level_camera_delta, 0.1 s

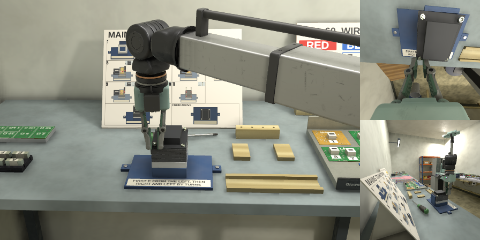R -64 401 773, 0 100 1, 100 0 5, 12. Base. Camera 505, -1 41 91, 100 2 0

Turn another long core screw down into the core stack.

R499500500500513500500 B500500500
